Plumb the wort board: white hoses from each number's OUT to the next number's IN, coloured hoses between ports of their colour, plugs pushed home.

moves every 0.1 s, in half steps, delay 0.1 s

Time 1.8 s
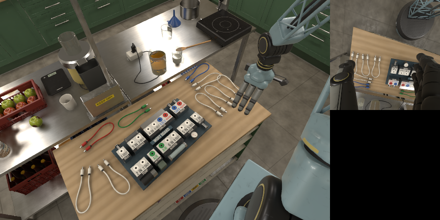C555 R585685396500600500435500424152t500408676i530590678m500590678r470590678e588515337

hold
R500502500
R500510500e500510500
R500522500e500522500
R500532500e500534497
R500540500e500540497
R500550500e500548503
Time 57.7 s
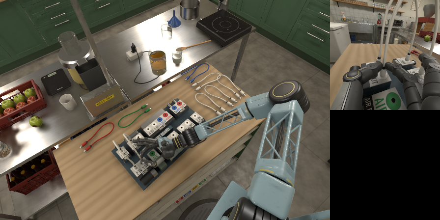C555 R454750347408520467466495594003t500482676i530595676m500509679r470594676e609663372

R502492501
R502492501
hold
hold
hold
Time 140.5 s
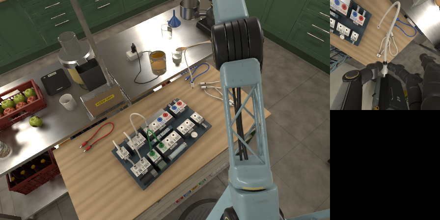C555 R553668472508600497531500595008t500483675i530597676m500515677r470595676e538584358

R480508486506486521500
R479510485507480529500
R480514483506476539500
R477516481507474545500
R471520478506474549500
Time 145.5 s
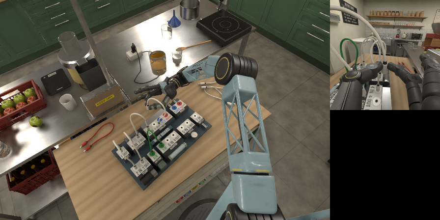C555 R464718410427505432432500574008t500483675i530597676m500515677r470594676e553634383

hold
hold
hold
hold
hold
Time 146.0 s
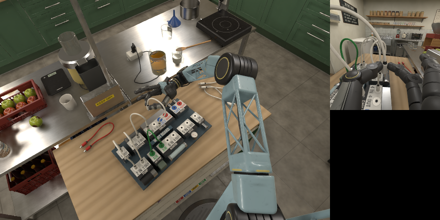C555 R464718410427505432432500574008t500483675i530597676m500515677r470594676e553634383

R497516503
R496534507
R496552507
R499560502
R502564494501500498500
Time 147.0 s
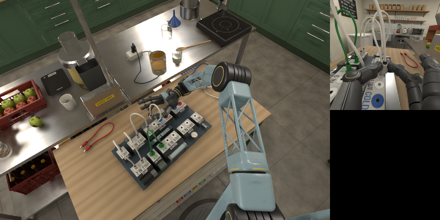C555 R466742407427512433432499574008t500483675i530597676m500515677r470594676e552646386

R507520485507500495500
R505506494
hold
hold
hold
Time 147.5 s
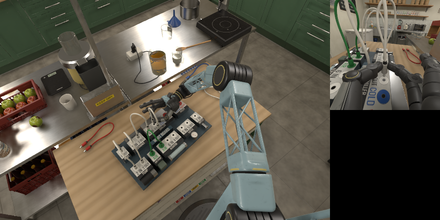C555 R468745405427515433432499574008t500483675i530597676m500515677r470594676e553645385

hold
hold
hold
hold
R500506500
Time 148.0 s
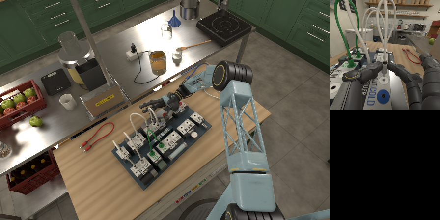C555 R468745405427515433432499574008t500483675i530597676m500515677r470594676e553645385

R498514499501500498500
R498518499
R497516500
R500514500
R500512500
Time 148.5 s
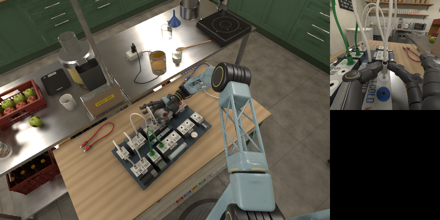C555 R467749405427516433432499574008t500483675i530597676m500515677r470594676e552647386

R502510501
R503508503
R503508503504500498500
R502510501508500494500
R500512500511500491500
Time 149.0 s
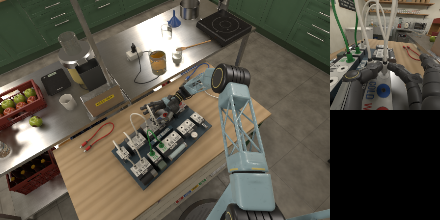C555 R468751405427518434432498574008t500483675i530597676m500515677r470594676e552648386

R500514500511500491500
R502518501509500492500
R502528501
R502534501
R502538501500500497500e487522503
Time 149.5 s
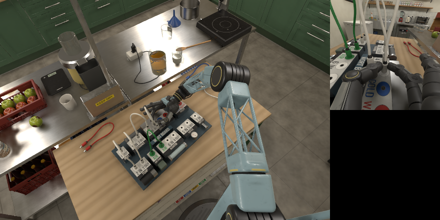C555 R468753405428524435432497573008t500483674i530597676m500514677r470594676e550646386

R498532499e490518502
R497526497e494510500
R498516496e496498499
R498508496e496492499
Re498494499
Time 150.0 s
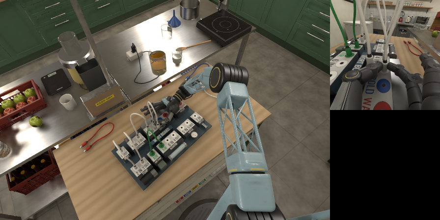C555 R468754406428525435432498573008t500483674i530597676m500514677r470594676e549646386

hold
hold
hold
R498502496
R498496496
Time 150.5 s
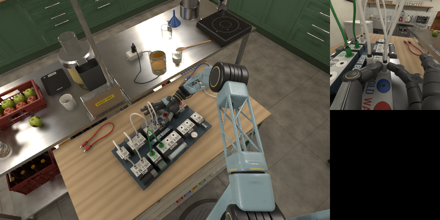C555 R468754406429525435432498573008t500483674i530597676m500514677r470594676e549646386

R498494496
hold
R497496497
hold
hold
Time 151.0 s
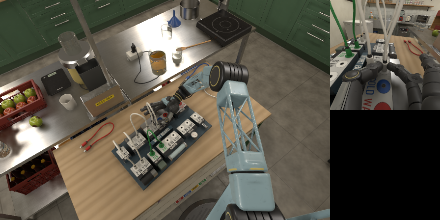C555 R468754406429526435432498573008t500483674i530597676m500514677r470594676e549645385

hold
R498498496t500526487m500461477
R500500497t500511495m500482492
R502500501t500499500m500499500
R506496505m500501500
R521486518t500499500
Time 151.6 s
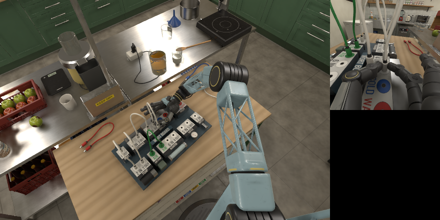C555 R468754406429525435432498573012t500481675i530597676m500516678r470594676e550645385

R534476528502502501500
R530476523504516498500t500497500i500507497m500503500r500507497
R520480501505528497500t500492501i500516491m500508501r500518490
R521480475507538498500t500491501i500516490m500510501r500520489
R527476455507540501500i500511492r500519488
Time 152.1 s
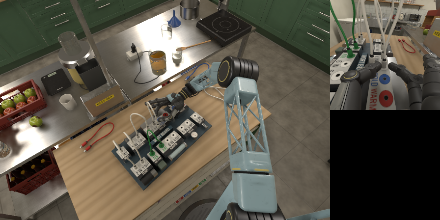C555 R475748408419528448445496584022t500476675i530609669m500522678r470609669e560634383

R532474446506540502500i500510493r500514490
R529476446506540502500i500512491r500509492
R523482454506538500500r500506495
R509490471503528500500i500506495
R494498485503516500500
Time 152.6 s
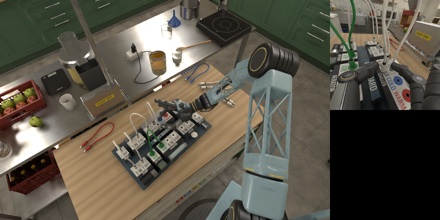C555 R481743398407529479475491597030t500472676i530623659m500526678r470625657e581619375

hold
R496502499
hold
hold
R489502501498500499500t500502500m500498500
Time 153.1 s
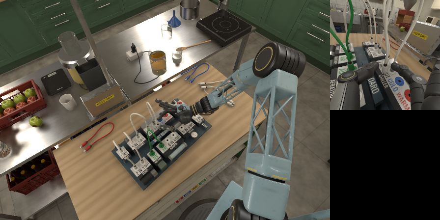C555 R479744397406530482478490597030t500472676i530625657m500526678r470625657e582619374

R479504500t500505500m500495500
R474506499m500495500e481506507
R478506498t500505500m500495500e485506506
R487504497t500505500m500495500e492506504
Rt500504500m500495500e497502500
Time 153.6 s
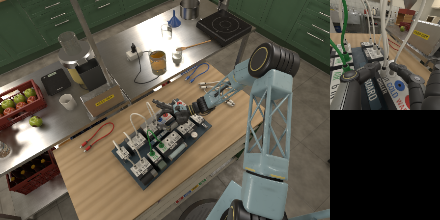C555 R474745397406530481478491597019t500478676i530625657m500520678r470625657e579620376

Rt500504500m500495500
Rt500504500m500495500
Rt500504500m500495500
Rt500504500m500495500
Rt500504500m500494500
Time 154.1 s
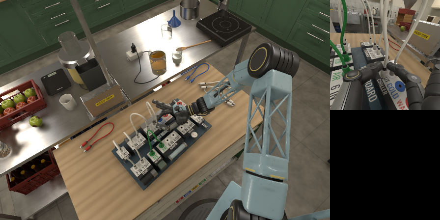C555 R474745397406530481478491597007t500483676i530625657m500513678r470625657e578620376

Rt500499500m500494499
Rt500510496i500498501m500485493r500498501
R500498500t500518493i500494505m500474487r500494505
R506490500t500522490i500492506m500470483r500492506
R514482499i500492506m500469483r500492506
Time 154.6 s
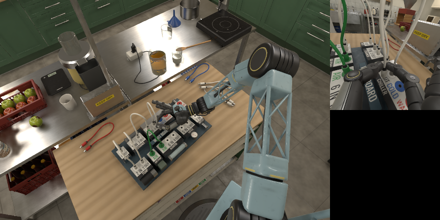C555 R474745397406530481478491597003t500484676i530621660m500511678r470621660e578620376

R540480499498500499500t500521490i500492506m500468482r500492506
R567484498496500499500t500522490i500492505r500492505
R595490499493500499500i500492505m500467481r500492505
R612490497490498499500t500523489i500492505m500466480r500492505
R608492499492498501500t500526487i500492505m500462476r500492505
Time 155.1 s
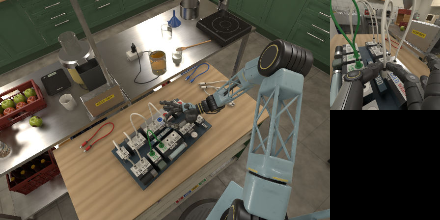C555 R490741397407530481478495597003t500484676i530609668m500511678r470609668e584615372

R591496498493500502500t500529485i500492505m500458472r500492505
R561508499495500503500t500532482i500492504m500454468r500492504
R537514500i500492504m500453467r500492504
R516512500i500494503r500494503
hold
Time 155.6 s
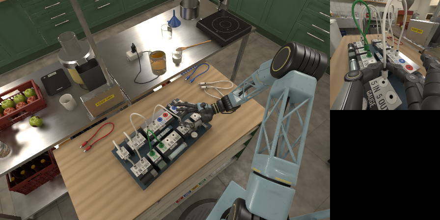C555 R508742396406528479478499598002t500485675i530597675m500511678r470597675e593615369

hold
hold
hold
R498504499
R495508496
R494510495
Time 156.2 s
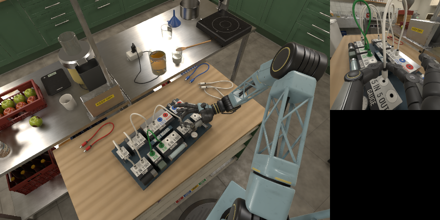C555 R508743396406528479478499598002t500485675i530595676m500511678r470595676e594616369

R494508495
R495510496
R495510496
R497512497
R498510499
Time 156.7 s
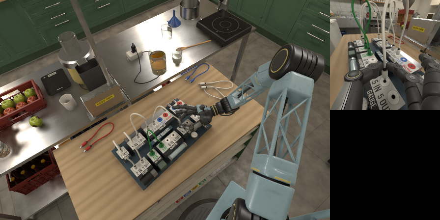C555 R506745395406528479478499598002t500485675i530595676m500511678r470595676e593618370

R502512501500500503500
R503514505502500504500
R508514506502500507500e505522507
R510516506502500507500e508526506
R509516508502500507500
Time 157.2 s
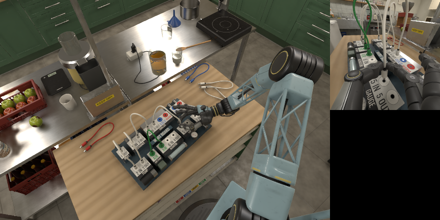C555 R507746396405523479478497597002t500485675i530595676m500511678r470595676e595622371

R499500502500500500500
hold
hold
hold
hold
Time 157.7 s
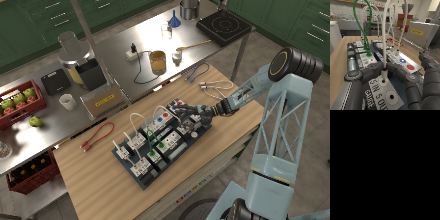C555 R507745396405523479478497597002t500485675i530595676m500511678r470595676e595622371

hold
hold
hold
R500498500
R500490500
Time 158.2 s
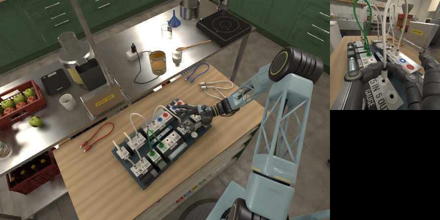C555 R507745396405523479478497597002t500485675i530595676m500511678r470595676e595622371

R500486500
R500484497
R500490497
hold
hold
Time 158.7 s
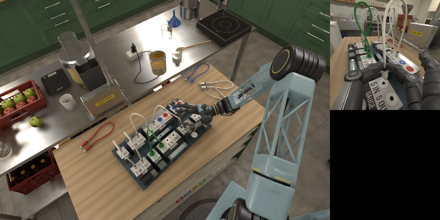C555 R507743396405523479478497597002t500485675i530595676m500511678r470595676e595619370

hold
R503502500
R507506498
R508508496
R508510496
R505510497
R501510498
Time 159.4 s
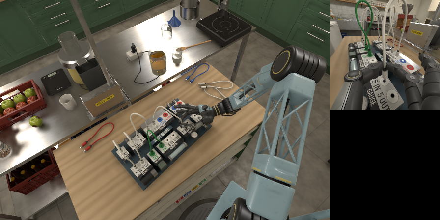C555 R509744395405523479478497597002t500485675i530595676m500511678r470595676e596621370

R498510499
R499510502
R499508504501500498500
R499506507
R498506509503500500500
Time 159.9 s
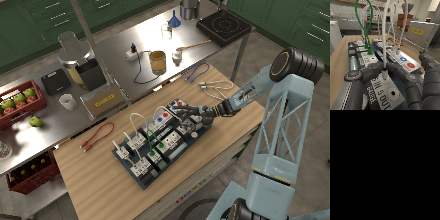C555 R509746395405523479478496597002t500485675i530595676m500511678r470595676e596622371

R498510506
R499514504
R499516502
R499514502
hold
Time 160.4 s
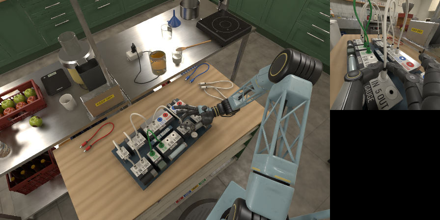C555 R508748397405523479477495597002t500485675i530595676m500511678r470595676e596624371

hold
hold
R500518500
R500524500
R500530503
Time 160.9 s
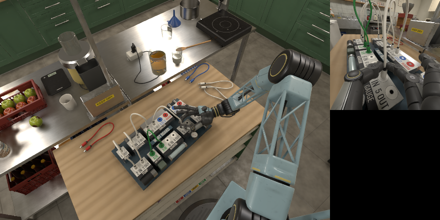C555 R508749396405523479477495597002t500485675i530595676m500511678r470595676e596625372

R500530503
R500526503
hold
R500516503
R500506503
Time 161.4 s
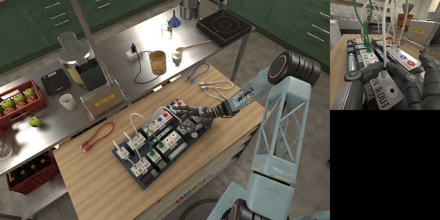C555 R508750396405523479477496597002t500485675i530595676m500511678r470595676e596627372

R499496502
R499490502
R499490502
hold
hold
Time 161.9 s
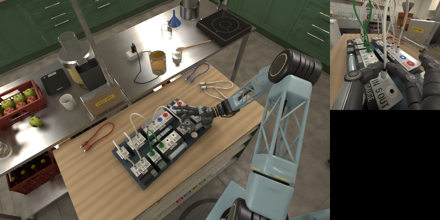C555 R508749396405524479478496597002t500485675i530595676m500511678r470595676e596625371

R499494502
hold
R500500500
R500506500
R502510501
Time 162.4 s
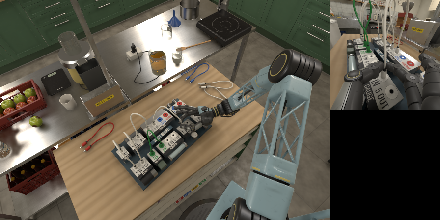C555 R508749397405524479477496597002t500485675i530595676m500511678r470595676e596625372

R502514501
hold
hold
Rm500454468
R503512503t500522488i500508496m500465478r500508496
R506510502t500504497i500519490m500491494r500519490
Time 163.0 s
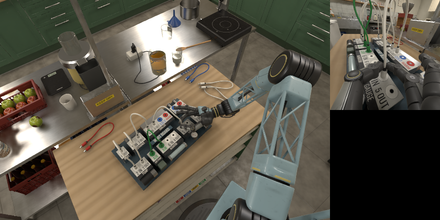C555 R508749397405523479477495597002t500485675i530596676m500511678r470596676e596626372

R507510504t500491500i500522486m500510499r500522486
R515508504t500489501i500520486m500514500r500520486
R526504506t500488501i500512490m500515501r500512490
R545494509t500491501m500509501e511490493
R558488512501498498500t500497501i500509492m500502501r500509492
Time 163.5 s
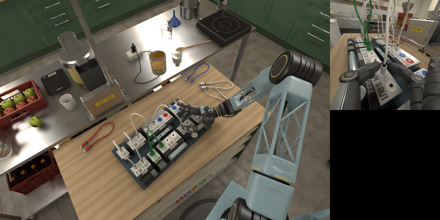C555 R513750398405524479478495597028t500473676i530620662m500525678r470619662e598626371

R552488515502486491500t500501500i500505496r500505496
R534492513504472485500i500505496m500498500r500505496
R514494514508458478500i500502498r500502498
R506494515511448475500
R502494523513444475500r500501499
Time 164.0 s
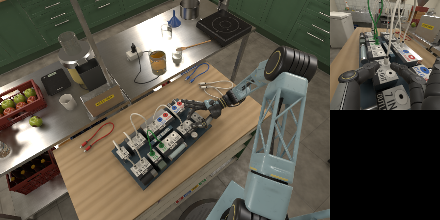C555 R522747401417537458453495588027t500474676i530623658m500524678r470623659e586620373

R499494526515444476500i500502498
R500492534518444479500r500503497
R501488540520442480500
R503488549523442482500i500503497
R503488555524444484500r500503497
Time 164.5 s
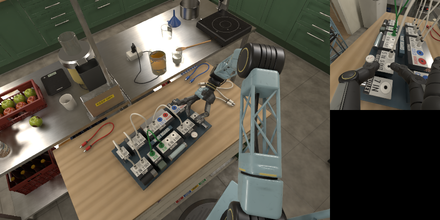C555 R524746410454558433416495554026t500474676i530623659m500524678r470622659e564619378

R505486562524444487500
R504484566525444489500
R506484570526442491500
R508484572526444493500
R509482573528444498500
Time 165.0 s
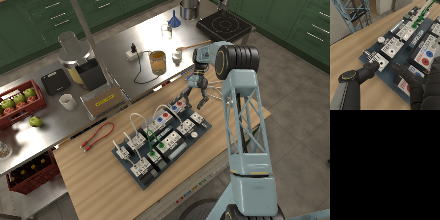C555 R527742425489574434401496513026t500474676i530622659m500524678r470622659e550620379

R511484571528444500500
R509484570530444502500
R510484569530444504500
R508484565528444508500
R511486561528444510500
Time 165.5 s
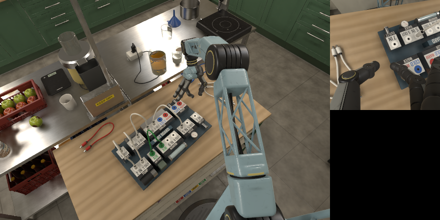C555 R530738445516589457408497460026t500474676i530622659m500524678r470622659e541616377

R511488559527444515500
R512486554526444516500
R511488549521444518500
R510488547522444521500
R511490543520446522500
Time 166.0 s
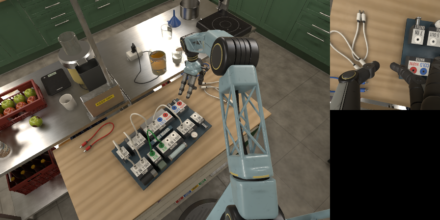C555 R533735459516597485439498421026t500474676i530622659m500524678r470622659e547607374

R509488539516446524500
R509490536513444524500
R510492535511446525500
R510492532508450525500
R508494528505454522500
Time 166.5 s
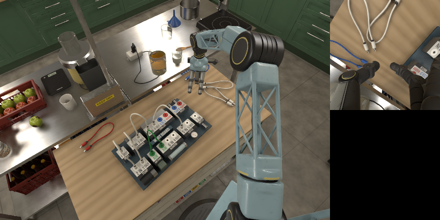C555 R536733469499600499483499402026t500474676i530622659m500524678r470622659e563605372

R507496526503464518500
R505496522501476511500
R503496515500488506500
hold
hold
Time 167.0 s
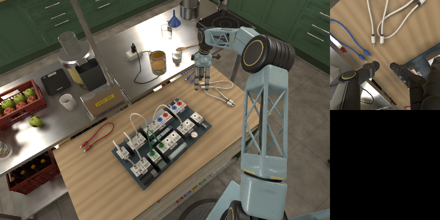C555 R537732474491600499502499400026t500474676i530622659m500524678r470622659e571611374

hold
R498504499e496502499
R500516500e496514499
R498534499e497532500
R500548500e500544500
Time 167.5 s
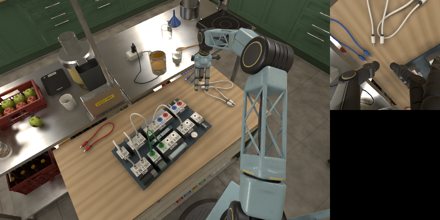C555 R537734474491600499502500400026t500474676i530622659m500524678r470622659e570612374

R500554500e500550503
R500546500e500544500
R501542498e500542500
R501540498e501540498
R500536500e501538498
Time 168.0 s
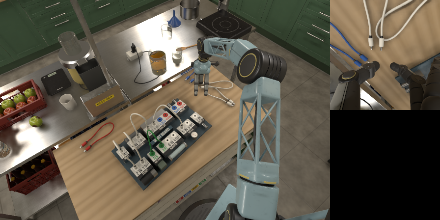C555 R537748474491600499502500400026t500474676i530622659m500524678r470622659e570625374

R500524500e500530497
hold
hold
hold
hold
